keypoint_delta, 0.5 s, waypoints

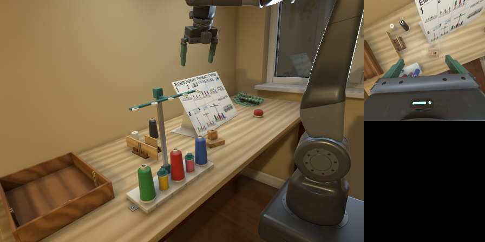R 55 51 832, -16 94 30, 89 0 45, 110. Base. Camera 419, -2 33 94, 100 7 0

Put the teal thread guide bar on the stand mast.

R507499515503502503505500499 B500500500
